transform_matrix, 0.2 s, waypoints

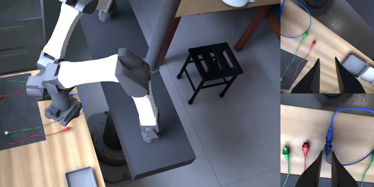R 340 5 754, 7 -2 -100, -2 100 -2, 21. L 319 163 901, -11 20 -97, -64 73 22, 34. Camera 488 735 2040, -32 -44 -84, -93 32 18
right matrix: -0.997 -0.024 0.075 0.340 -0.025 1.000 -0.016 0.005 -0.074 -0.017 -0.997 0.754; gripper: 0.021
left matrix: -0.758 -0.644 -0.107 0.319 -0.651 0.734 0.196 0.163 -0.048 0.218 -0.975 0.901; gripper: 0.034

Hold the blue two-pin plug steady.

right matrix: -0.998 -0.024 0.063 0.337 -0.026 0.999 -0.027 0.002 -0.062 -0.029 -0.998 0.759
left matrix: -0.758 -0.643 -0.107 0.319 -0.650 0.734 0.196 0.163 -0.048 0.218 -0.975 0.901
